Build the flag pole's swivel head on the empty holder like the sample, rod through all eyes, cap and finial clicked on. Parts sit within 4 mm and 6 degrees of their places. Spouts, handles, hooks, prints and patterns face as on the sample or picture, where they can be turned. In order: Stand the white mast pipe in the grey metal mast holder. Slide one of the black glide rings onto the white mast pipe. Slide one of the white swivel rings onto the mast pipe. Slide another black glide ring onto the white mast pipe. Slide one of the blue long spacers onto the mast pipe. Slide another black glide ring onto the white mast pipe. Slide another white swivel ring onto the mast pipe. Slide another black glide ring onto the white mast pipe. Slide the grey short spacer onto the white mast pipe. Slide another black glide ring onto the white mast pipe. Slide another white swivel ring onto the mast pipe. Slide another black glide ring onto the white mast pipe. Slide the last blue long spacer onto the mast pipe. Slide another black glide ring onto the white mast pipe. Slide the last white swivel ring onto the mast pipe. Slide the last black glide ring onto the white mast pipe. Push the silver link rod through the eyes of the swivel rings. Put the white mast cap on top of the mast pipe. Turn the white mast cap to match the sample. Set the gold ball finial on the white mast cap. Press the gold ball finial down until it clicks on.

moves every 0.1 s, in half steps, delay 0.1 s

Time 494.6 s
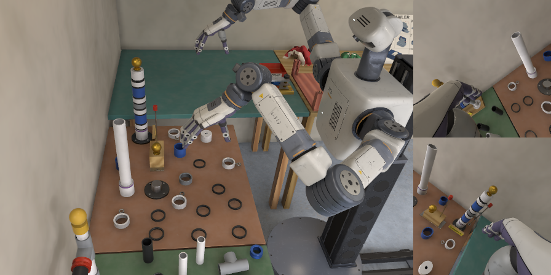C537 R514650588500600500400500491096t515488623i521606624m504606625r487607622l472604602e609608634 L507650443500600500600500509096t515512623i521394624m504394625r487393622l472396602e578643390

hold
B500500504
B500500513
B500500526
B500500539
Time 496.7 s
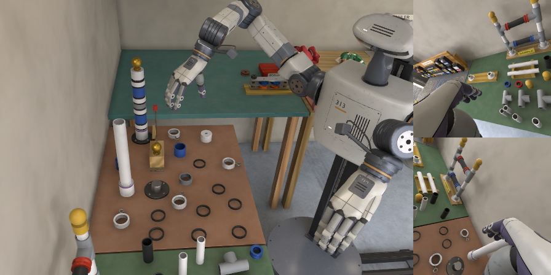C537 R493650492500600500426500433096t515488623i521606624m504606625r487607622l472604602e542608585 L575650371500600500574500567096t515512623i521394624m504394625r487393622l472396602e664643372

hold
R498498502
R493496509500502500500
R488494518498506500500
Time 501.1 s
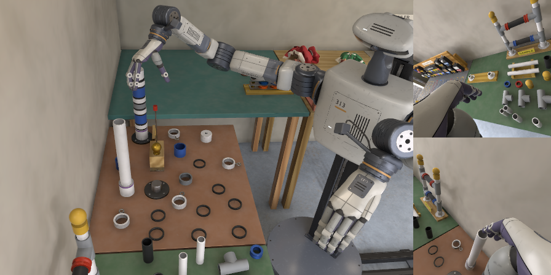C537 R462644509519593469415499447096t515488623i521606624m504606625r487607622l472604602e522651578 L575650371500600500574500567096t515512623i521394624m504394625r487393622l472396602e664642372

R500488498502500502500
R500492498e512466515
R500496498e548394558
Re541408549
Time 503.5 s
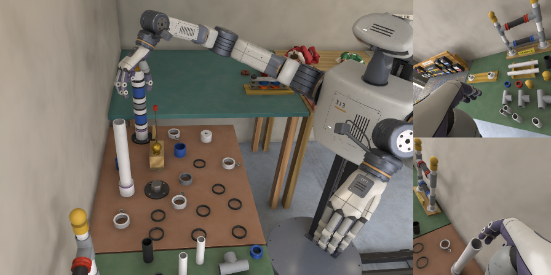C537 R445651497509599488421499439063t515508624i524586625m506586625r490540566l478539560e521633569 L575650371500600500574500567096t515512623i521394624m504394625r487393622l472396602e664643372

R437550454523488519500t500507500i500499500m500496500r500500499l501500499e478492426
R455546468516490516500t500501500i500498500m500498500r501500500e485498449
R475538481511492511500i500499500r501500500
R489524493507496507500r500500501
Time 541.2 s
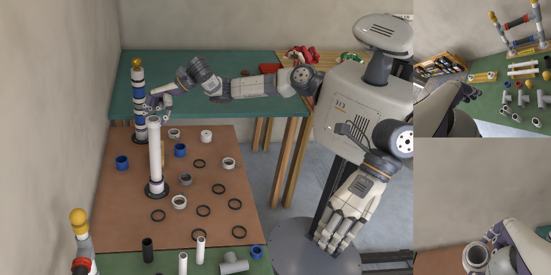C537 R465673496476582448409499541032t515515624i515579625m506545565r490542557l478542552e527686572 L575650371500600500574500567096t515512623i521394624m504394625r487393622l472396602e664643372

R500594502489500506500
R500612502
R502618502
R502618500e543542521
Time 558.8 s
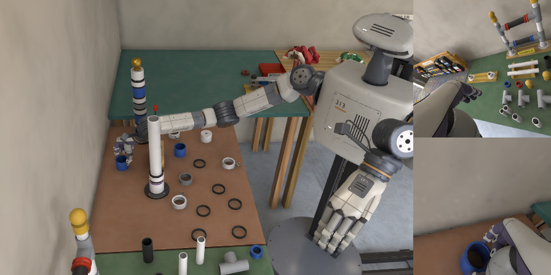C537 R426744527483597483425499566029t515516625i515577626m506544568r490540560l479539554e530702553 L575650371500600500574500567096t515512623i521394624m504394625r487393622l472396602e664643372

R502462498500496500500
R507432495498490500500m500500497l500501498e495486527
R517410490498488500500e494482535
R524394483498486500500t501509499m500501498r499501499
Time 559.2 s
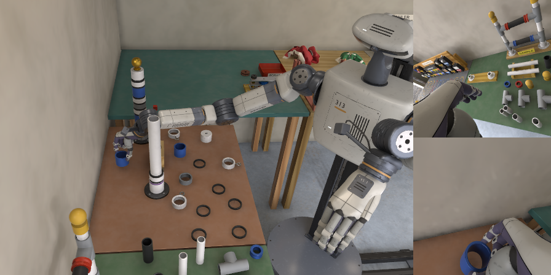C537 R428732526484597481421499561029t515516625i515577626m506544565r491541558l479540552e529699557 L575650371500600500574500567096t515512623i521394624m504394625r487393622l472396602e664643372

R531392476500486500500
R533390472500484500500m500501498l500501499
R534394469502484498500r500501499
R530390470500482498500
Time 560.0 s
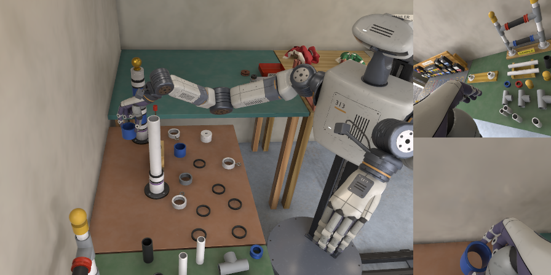C537 R441686514489597478408499538030t515516625i515577626m506545562r490542556l478541551e523688559 L575650371500600500574500567096t515512623i521394624m504394625r487393622l472396602e664643372

R524390471500470498500
R528390468498468500500
R532396464498468500500
R545404458498466500500
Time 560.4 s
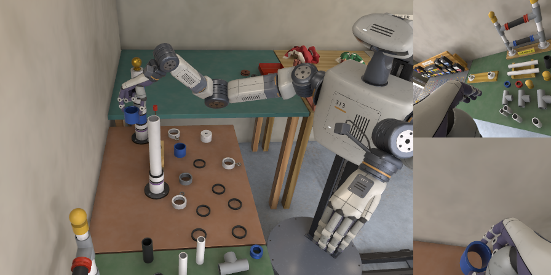C537 R446667508494597476402499520030t515516625i515577626m506545562r490542556l478541551e518678555 L575650371500600500574500567096t515512623i521394624m504394625r487393622l472396602e664643372

R555418455498466498500
R568446451498468500500e492482483
R572474450498474500500e499492506
R560500462502482500500e501490524
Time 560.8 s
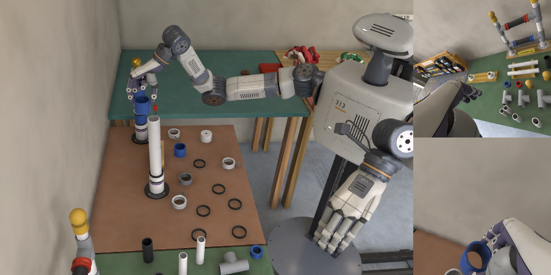C537 R460655497499597475400498497030t515516625i515577626m506545562r490542556l478541551e516674552 L575650371500600500574500567096t515512623i521394624m504394625r487393622l472396602e664643372

R541512474e504492532
R521514487502498498500
hold
hold
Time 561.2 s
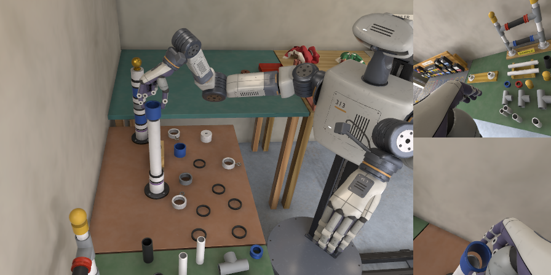C537 R464657495500597476400499495030t515516625i515577626m506545562r490542556l478541551e517672555 L575650371500600500574500567096t515512623i521394624m504394625r487393622l472396602e664643372

R500500500
hold
R500504502
R501512504e505502520
R501518504e506500528
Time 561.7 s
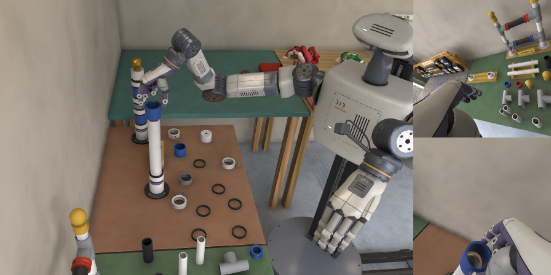C537 R464658495501597476400499495030t515516625i515577626m506545562r490542556l478541551e517673557 L575650371500600500574500567096t515512623i521394624m504394625r487393622l472396602e664643372

R500520502e506498528
R500522500e507504521
R500524500
R500526500496500501500
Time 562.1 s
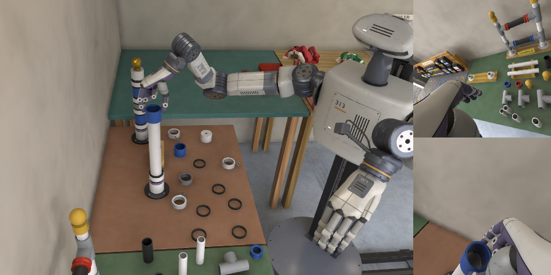C537 R464662495501597476400499495030t515516625i515577626m506545562r490542556l478541551e518673561 L575650371500600500574500567096t515512623i521394624m504394625r487393622l472396602e664643372

R498526502488500500500
R499526506478500499500
R499526508467500498500
R501526508462500499500
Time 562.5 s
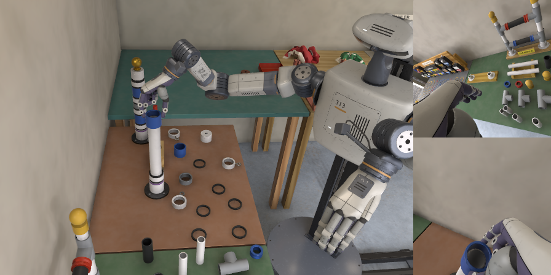C537 R464667496501594466400499495030t515516625i515577626m506545562r490542556l478541551e522679567 L575650371500600500574500567096t515512623i521394624m504394625r487393622l472396602e664643372

R501524506460500499500
R501530506461500497500
R499540504463500497500t502509499r500501499
R499556504471500498500
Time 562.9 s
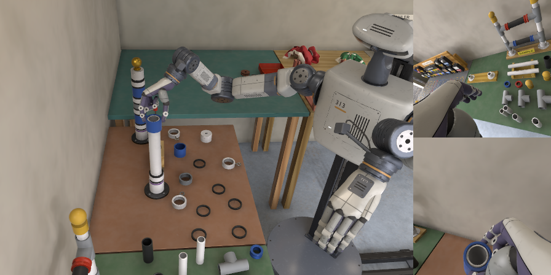C537 R464672496502582442400499495030t515516625i515577626m506545562r490542556l478541551e530689574 L575650371500600500574500567096t515512623i521394624m504394625r487393622l472396602e664643372

R501576504482500500500
R500594502492500499500
R500608500
R500616500
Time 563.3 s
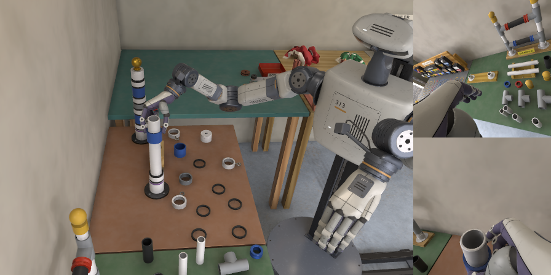C537 R464688496503574433400499495030t515516625i515577626m506545562r490543556l478541551e539701576 L575650371500600500574500567096t515512623i521394624m504394625r487393622l472396602e664643372

R500620500
R500614500
R500600500
R500576500
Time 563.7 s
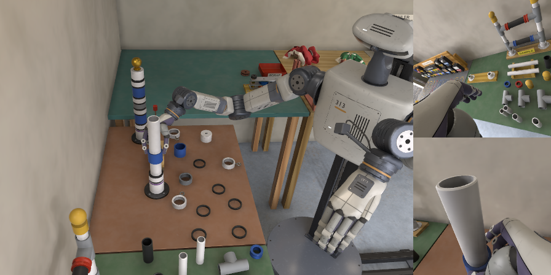C537 R464713496503574433400500495030t516516625i515577626m506545562r490543556l478541551e548711576 L575650371500600500574500567096t515512623i521394624m504394625r487393622l472396602e664643372

R502552500
R500528500t500505499i500495499
Rt500499500i500499500
Rt500498500i500502500
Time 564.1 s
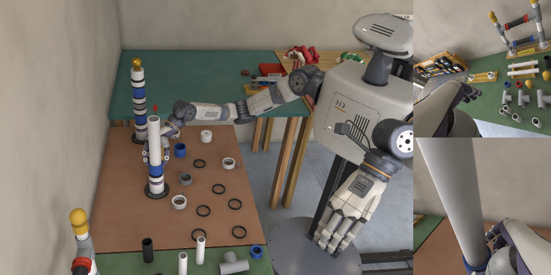C537 R464720496503574433400500495030t516516624i515577625m506545562r490543556l478541551e551713576 L575650371500600500574500567096t515512623i521394624m504394625r487393622l472396602e664643372

Rt500496500i500504500
Ri500504500
Rm500500501r500500501
Rm500499505r500499502l501498503
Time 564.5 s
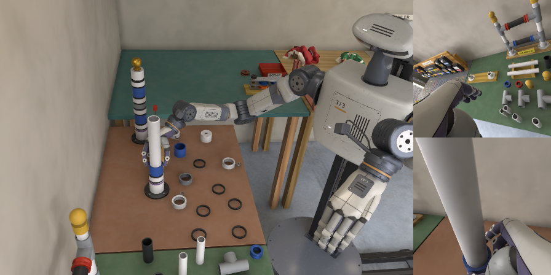C537 R464720496503574433400500495036t516512624i515581625m506545562r490543556l478541551e551713576 L575650371500600500574500567096t515512623i521394624m504394625r487393622l472396602e664643372

Rt499500500m500498507r500498506l501498505
Rm500498508r500499504l500499504
Rm500500506r500499507l500500502
Rm500501504l500500502
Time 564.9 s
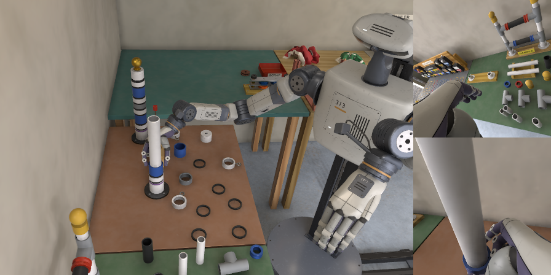C537 R464720496503574433400500495036t515511624i515582626m506543570r490541561l478540555e551713576 L575650371500600500574500567096t515512623i521394624m504394625r487393622l472396602e664643372

Rm500501503r500499504
Rl500500502
R500498502t500497500i500503500r500500501l500500502
R501488510500500502500
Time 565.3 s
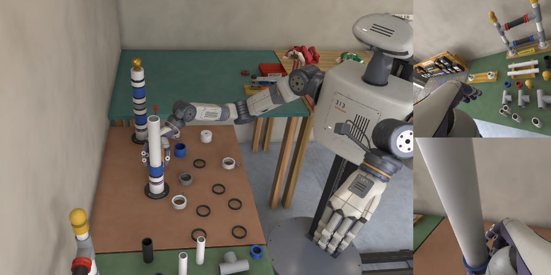C537 R464720496503574433400500495037t515511624i515582626m506544574r490540566l478539558e551713576 L575650371500600500574500567096t515512623i521394624m504394625r487393622l472396602e664643372

R507478521500498502500
R519472540l501500501
R535476554502500500500
R557488553506496501500
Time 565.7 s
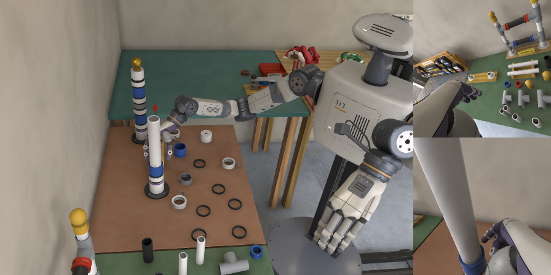C537 R468715503503575434400499494040t515509624i515585626m506544574r490540566l479539559e554711582 L575650371500600500574500567096t515512623i521394624m504394625r487393622l472396602e664643372

R576502539508492501500
R592516510508488501500
R599526485506486499500
R603534466504490499500
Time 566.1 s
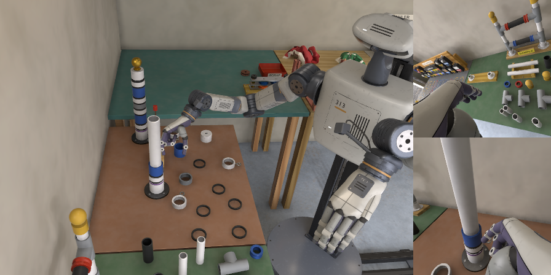C537 R485717507506578438401498488041t515508624i515585626m506544574r490540566l479539559e565713589 L575650371500600500574500567096t515512623i521394624m504394625r487393622l472396602e664643372

R604538460504494499500
R600538461504500499500
R594536463
R573530470502500500500
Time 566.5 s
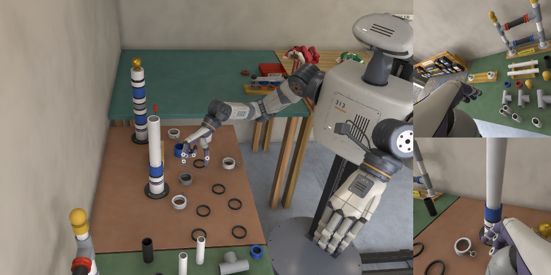C537 R505725499507580440401498486041t515508624i515585626m506544574r490540566l479539559e579719588 L575650371500600500574500567096t515512623i521394624m504394625r487393622l472396602e664643372

R548522480502500500500
R523512489502500500500
hold
R502502500
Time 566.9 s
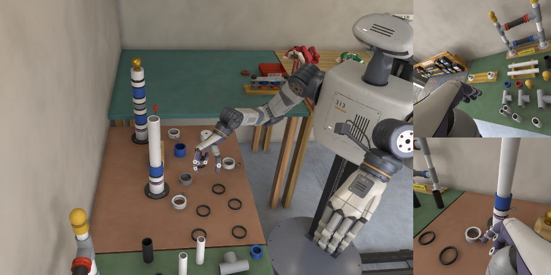C537 R512728497507580441401499486041t515508624i515585626m506544574r490540566l479539559e584721587 L575650371500600500574500567096t515512623i521394624m504394625r487393622l472396602e664643372

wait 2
B500500497
B500500487
B500500473
B500500459
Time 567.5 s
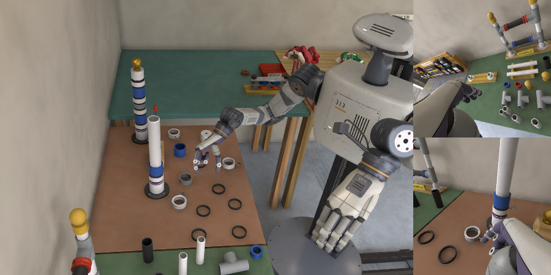C537 R511728500505580441401498489041t515508624i515585626m506544574r490540566l479539559e587721589 L571650373500600500576500565096t515512623i521394624m504394625r487393622l472396602e658643371

B500500447
B500500437
B500500431
B500500427
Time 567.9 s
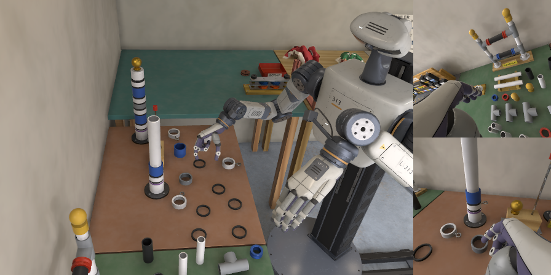C537 R512728523496580441400499505041t515508624i515585626m506544574r490540566l479539559e603721599 L550650388500600500585500552096t515512623i521394624m504394625r487393622l472396602e633643372

B500500427
B500500429
B500500435
B500500442
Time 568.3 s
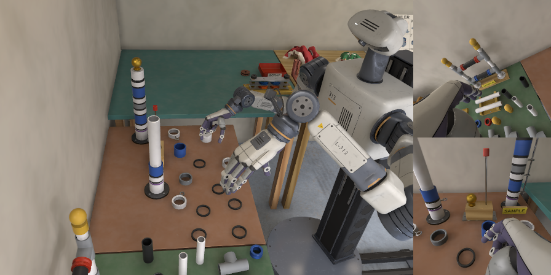C537 R518728553483580443404499527041t515508624i515585626m506544574r490540566l479539559e623721607 L526650413500600500595500532096t515512623i521394624m504394625r487393622l472396602e604643378

B500500452
B500500465
B500500478
hold
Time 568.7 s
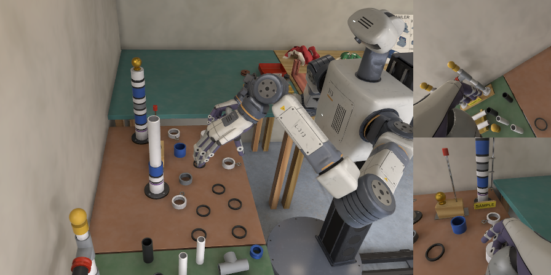C537 R525728570475580446408499540041t515508624i515585626m506544574r490540566l479539559e634721609 L514650430500600500598500519096t515512623i521394624m504394625r487393622l472396602e589643384

hold
R499500496 L501500496 B500500500
R492504485504500497500 L504502483504502501500
R482510470509498495500 L507504465511504505500
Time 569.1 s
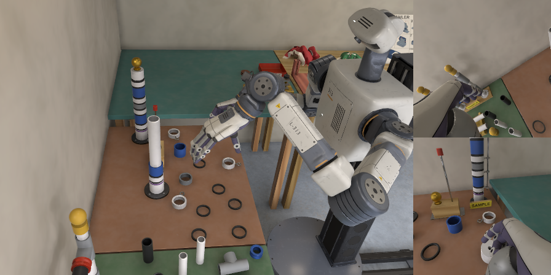C537 R525728570475581447408499540041t515508624i515585626m506544574r490540566l479539559e633722609 L514650430500600501598500518096t515512623i521394624m504394625r487393622l472396602e590643383

R464518442515496492500 L514512434519508506500
R451522416519496491500 L520518407527512505500
R442524399523494491500 L524522388533512504500
R440528395527494490500 L527522382535512504500
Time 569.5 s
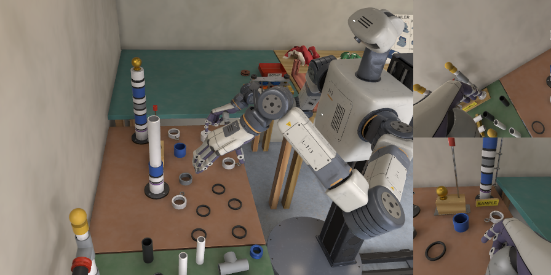C537 R517733555482588456407499537041t515508624i515585626m506544574r490540566l479539559e616727602 L517653414497598517599501511096t515512623i521394624m504394625r487393622l472396602e604651374

R442534399529494490500 L529524383535510504500
R450540408529492490500 L529526385537510503500e579518472
R465540434525492491500 L528528391536512501500e562518482
R479538460519496493500 L527530398533512502500e543514488
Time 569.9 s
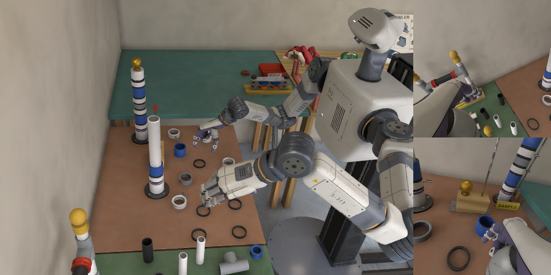C537 R508740539489595472406499533041t515508624i515585626m506544574r490540566l479539559e596729589 L522657395497592538600501505096t515512623i521394624m504394625r487393622l472396602e619655368

R492524483510498497500 L520528423524510501500
L514520450516506500500
L505512477
L501504492504500499500
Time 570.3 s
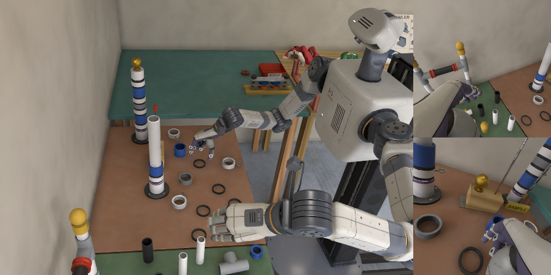C537 R506744536492597478405499532041t515508624i515585626m506544574r490540566l479539559e595729587 L526662381500585553600501499096t515512623i521394624m504394625r487393622l472396602e623658368

R500500502
L500500500500500500500
hold
R500508498t500502500i500498500
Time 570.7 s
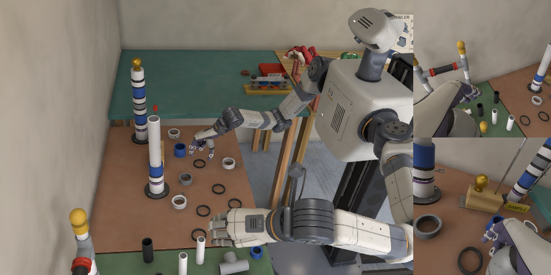C537 R506744536491597477405499532041t515508624i515585626m506544574r490540566l479539559e595729587 L526662380500585553600501499096t515512623i521394624m504394625r487393622l472396602e623658368

R497524496t500507500i500493500m500500498r500500498l500500499
R497534496t500502500i500498500m500499500r499500500l500500501
R500532498t500506500i500494500m500500499r500500499l500500499
R502524500t500499500i500502500m500500501r500500501l500500501
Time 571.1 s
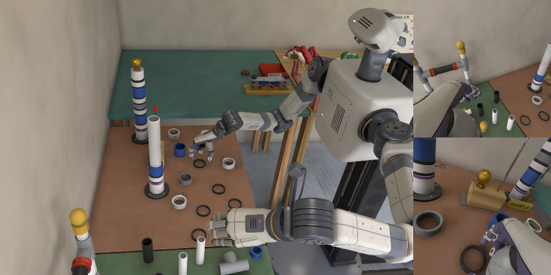C537 R506749536492597477405499532034t515513624i515580626m506543574r490540566l479539559e597730587 L526662381500585553600501499096t515512623i521394624m504394625r487393622l472396602e623658368

hold
R500504500
Rt500498500
Rt500498500
Rt500504500i500495500
hold
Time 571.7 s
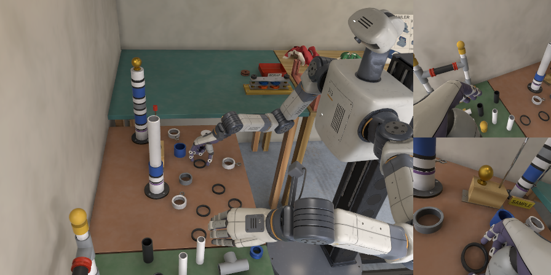C537 R506750536491597477405499532035t515513624i515582626m506544574r490540566l479539560e597730587 L526662381500585553600501499096t515512623i521394624m504394625r487393622l472396602e623658368

Rt500505500i500495500
Ri500494500
Rt500502500i500497500
Rm500500498r500500498l500500498
Rm500500497r500500497
Rt500504499i500497499l500500498
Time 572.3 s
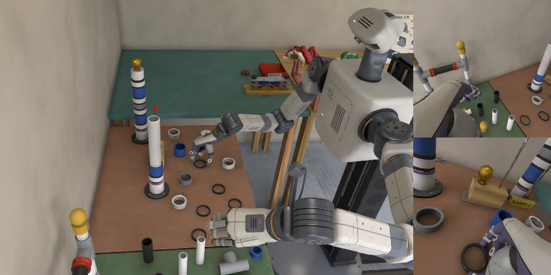C537 R506750536492597477405499532031t515514625i515577626m506544572r490540565l479539558e597730587 L526662381500585553600501499096t515512623i521394624m504394625r487393622l472396602e623658368

Rm500500498
hold
R498500500
hold
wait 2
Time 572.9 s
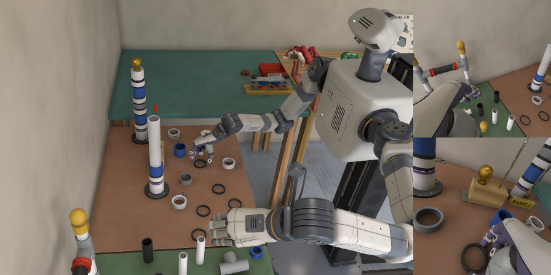C537 R506750536492597477405499532031t515514624i515576625m506544571r490540563l478539557e597730587 L526662381500585553600501499096t515512623i521394624m504394625r487393622l472396602e623658368

R500482498
R498460498t500503500i501497500r500501499l501500499
R489430495
R481406490498498500500i501498500
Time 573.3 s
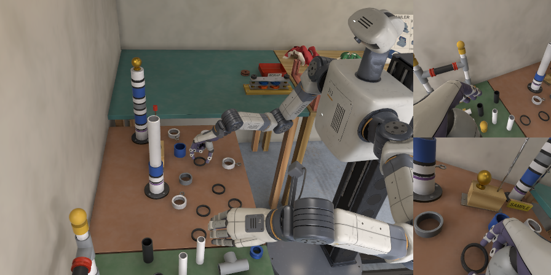C537 R505743535491597477405499532031t515514624i515576625m506544571r490541563l479539557e594729586 L526662381500585553600501499096t515512623i521394624m504394625r487393622l472396602e622658368

R468392484496496501500i500498500m500500501r500500501l500500501
R457390479496494501500e414464477
R450392476498494500500
R448396474498494500500t500502500
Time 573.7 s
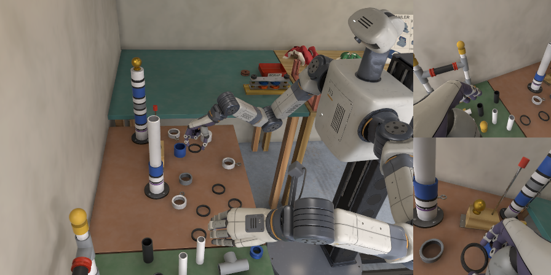C537 R497722531492596475404499529031t515514624i515577625m506544571r490541564l479539558e578723581 L526662381500585553600501499096t515512623i521394624m504394625r487393622l472396602e623657368

R450396472498494500500
R450392470498496500500
R452392470498496500500
R452392470498496502500
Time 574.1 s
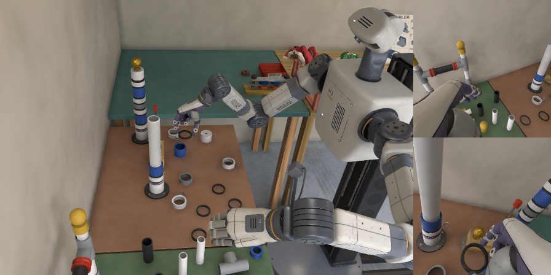C537 R486698525493596473403500525031t515514624i515577625m506544571r490541564l479539558e561711572 L526662381500585553600501499096t515512623i521394624m504394625r487393622l472396602e623657368

R453392468
R457394465e433414462
R457394461500498500500e434400476
R456396457e440390486
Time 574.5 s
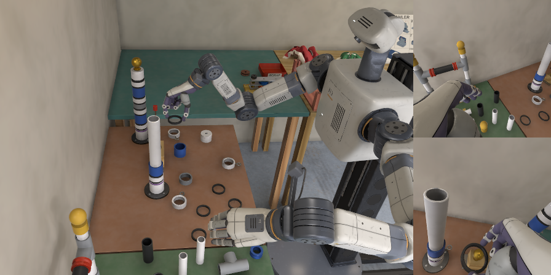C537 R478679519493596473403499524031t515514624i515577625m506544571r490541564l479539558e547694565 L526662381500585553600501499096t515512623i521394624m504394625r487393622l472396602e623658368

R455402447500500500500e446380487
R453414436502502502500e455378482
R454442423504504499500e468386474
R459470419506506499500e479400462
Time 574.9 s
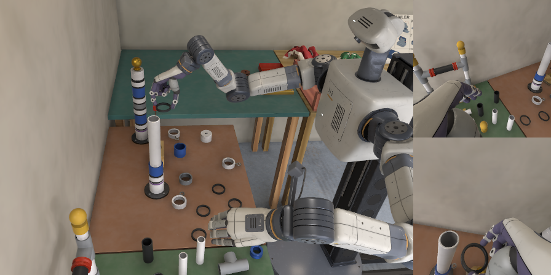C537 R469662506493597475403499524031t515514624i515577625m506544571r490541564l479539558e538670561 L526662381500585553600501499096t515512623i521394624m504394625r487393622l472396602e623658368

R469498433504506499500e490434471
R480514454e497472476
R489518477e501496492
Re499500496
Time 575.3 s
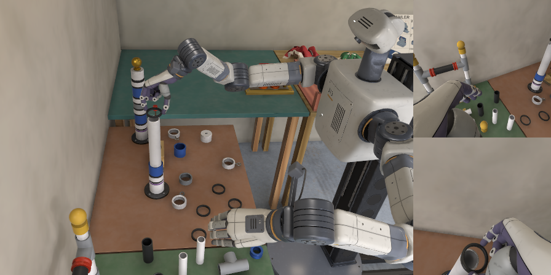C537 R464663496493597477404499527031t515514624i515577625m506544571r490541564l479539558e537661556 L526662381500585553600501499096t515512623i521394624m504394625r487393622l472396602e623658368

hold
hold
R502510500
R502518500
R500522500
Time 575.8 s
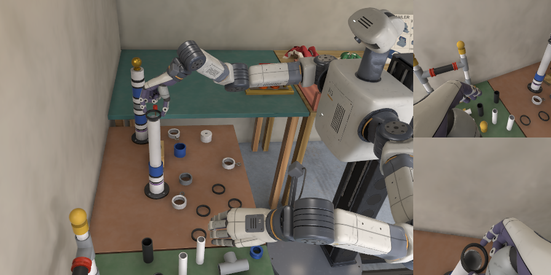C537 R465664496493597477404499527031t515514624i515577625m506544571r490541564l479539558e537663556 L526662381500585553600501499096t515512623i521394624m504394625r487393622l472396602e623658368

R500520500
R500518500
R500518500498500500500
R500516502490500503500
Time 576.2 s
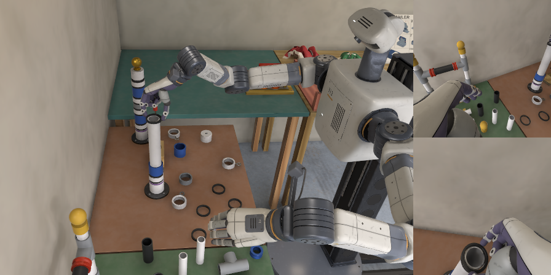C537 R465668496493597477404499527031t515514624i515577625m506544571r490541564l479539558e537665557 L526662381500585553600501499096t515512623i521394624m504394625r487393622l472396602e623658368

R501512504481500507500
R501512506471500508500
R501514506467500508500
R501524506467500508500
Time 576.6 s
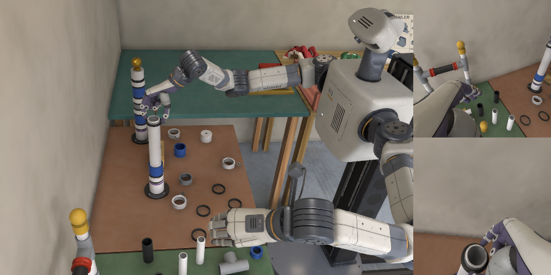C537 R465671496489592463404499527031t515514624i515577625m506544571r490541564l479539558e539674563 L526662381500585553600501499096t515512623i521394624m504394625r487393622l472396602e623658368

R503536504469500508500
R503556504477500507500
R500572502484500504500
R500592500
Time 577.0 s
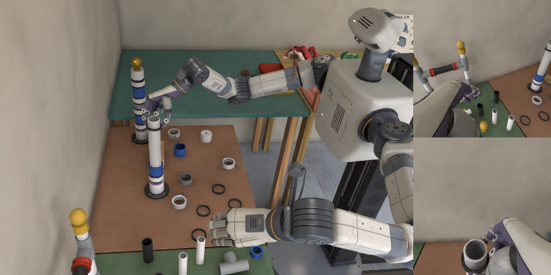C537 R465681497484582446404499527031t515514624i515577625m506544571r490541564l479539558e544687569 L526662381500585553600501499096t515512623i521394624m504394625r487393622l472396602e623658368

R500604500
R500614500e531552518
R500612500
R500600500
